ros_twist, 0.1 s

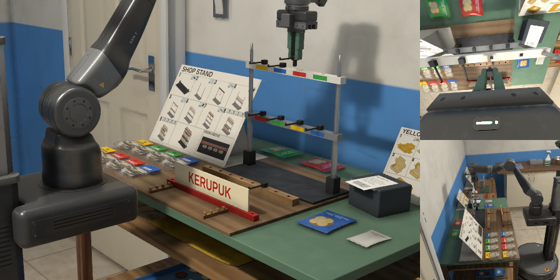R 681 -131 385, 0 0 -100, 1 -100 0, 14. Base. Camera -607 -1383 617, 60 76 -26, 78 -62 1

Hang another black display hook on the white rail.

twist: {linear: {x: 0.057, y: -0.017, z: -0.013}, angular: {x: 0.00, y: 0.00, z: 0.00}}
gripper: {position: 0.000}
cmd_vel: {linear: {x: 0.000, y: 0.000}, angular: {z: 0.00}}
